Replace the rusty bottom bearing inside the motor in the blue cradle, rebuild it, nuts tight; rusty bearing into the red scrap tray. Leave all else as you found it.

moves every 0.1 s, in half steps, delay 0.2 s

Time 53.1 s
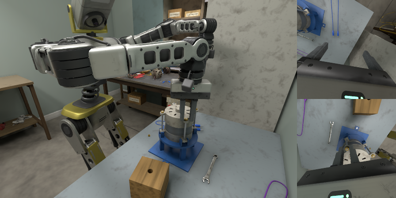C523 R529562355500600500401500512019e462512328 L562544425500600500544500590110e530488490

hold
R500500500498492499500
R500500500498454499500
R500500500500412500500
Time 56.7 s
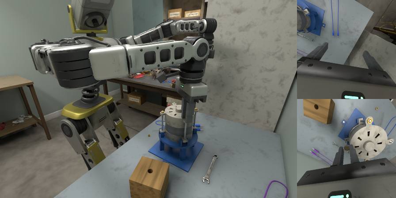C523 R529562354500600500479500598019e462512328 L562544425500600500544500590110e530488490

R500500500500592500500
R500500500500612500500
R500500500500614500500e500490500
R500500500500616500500
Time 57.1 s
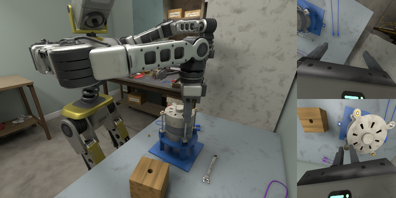C523 R529562355500600500526500597019e462512328 L562544425500600500544500590110e530488490

R500498500500616500500
R498500499500616500500
R498500499500616500500
R500500500500616500500
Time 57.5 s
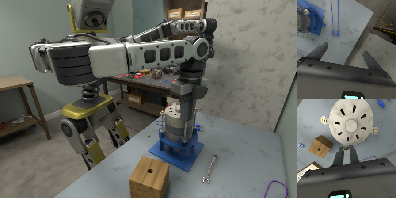C523 R529562355500600500585500552019e462511328 L562544425500600500544500590110e530488490

R500500500500616500500
R500500500500616500500
R500500500500614500500
R500500500500614500500
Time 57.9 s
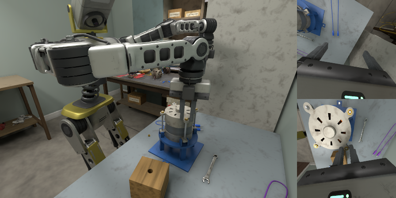C523 R529562355500600500591500458019e462511328 L562544425500600500544500590110e530488490

R500500500500616500500
R500500500500616500500
R500500500500616500500
R500500500500616500500
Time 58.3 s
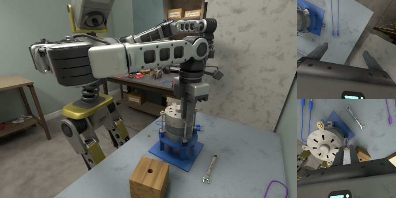C523 R529562355500600500537500407019e462511328 L562544425500600500544500590110e530488490

R500500500500616500500
R500500500500616500500
R500500500500616500500
R500500500500616500500
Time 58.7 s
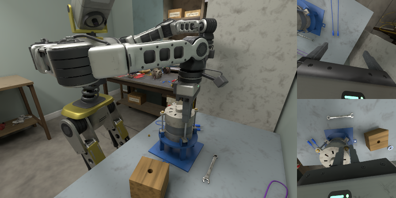C523 R529562355500600500443500418019e462511328 L562544425500600500544500590110e530488490

R500500500500616500500
R500500500500616500500
R499500502500606500481
R499500502500566500500
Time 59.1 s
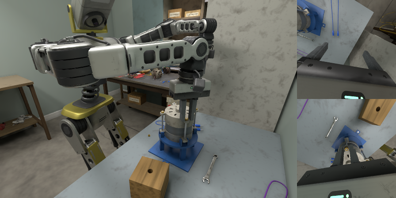C523 R529562354500600500400500491019e462512328 L562544425500600500544500590110e530488490

R500500500500524500500
hold
R500500500500492500500
R500500500500452500500
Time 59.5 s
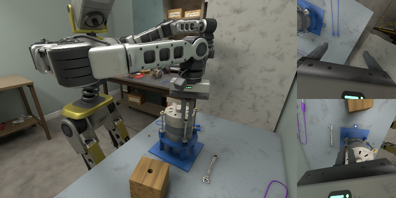C523 R529562355500600500405500531009e462512328 L562544425500600500544500590110e530488490

R500500500500408500500e500494500
R500500500500388500500
R500500500500384500500
R500500500500384500500
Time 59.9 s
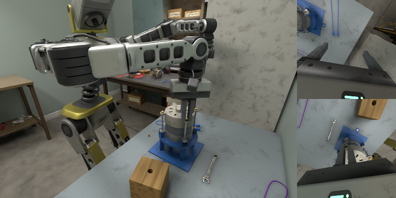C523 R529562355500600500401500486009e462511328 L562544425500600500544500590110e530488490

R500500500500384500500
R500500500500384500500
R500500500500384500500
R500500500500386500500
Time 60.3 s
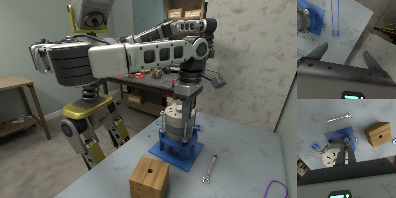C523 R529562355500600500448500415009e462511328 L562544425500600500544500590110e530488490

R500500500500386500500
R500500500500384500500
R498500499498384499500
R498500499500384500500
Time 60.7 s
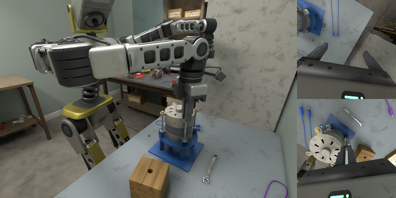C523 R529562355500600500521500402009e462512328 L562544425500600500544500590110e530488490

R498500499500384500500
R501500498500384500500
R501500498500384500500
R501500498500384500500
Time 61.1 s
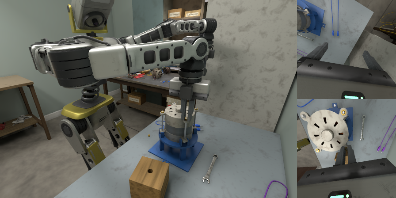C523 R529562355500600500593500463009e462512328 L562544425500600500544500590110e530488490

R501500498500384500500
R501500498500386500500
R501500498500386500500
R501500498500384500500
